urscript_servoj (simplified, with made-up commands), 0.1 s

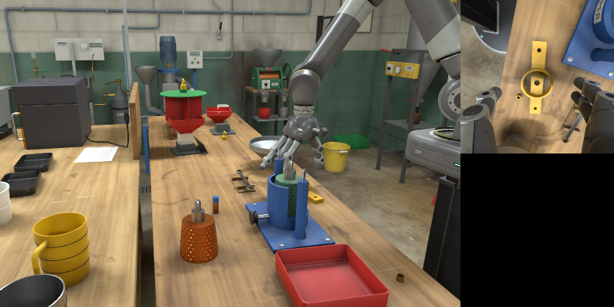R joints 62 24 20 126 -25 37 -47, 365 -299 86, 0 0 -100, 99 12 0, 138, tips 0 -82 177, 30 79 178, 0 79 178, -30 125 157. Torso joints 813. Camera 982 648 486, -35 -89 -30, -93 37 0
servoj([1.0856, 0.4270, 0.3453, 2.1937, -0.4319, 0.6449, -0.8237])
rq_move(24)
set_thumb([0.000, -0.082, 0.177])
set_index([0.030, 0.079, 0.178])
set_middle([0.000, 0.079, 0.178])
set_ring([-0.030, 0.125, 0.157])
set_torso([0.813])

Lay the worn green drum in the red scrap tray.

servoj([1.1454, 0.3571, 0.4114, 2.1839, -0.4269, 0.7411, -0.8757])
rq_move(51)
set_thumb([0.000, -0.074, 0.176])
set_index([0.030, 0.068, 0.178])
set_middle([0.000, 0.068, 0.178])
set_ring([-0.030, 0.124, 0.156])
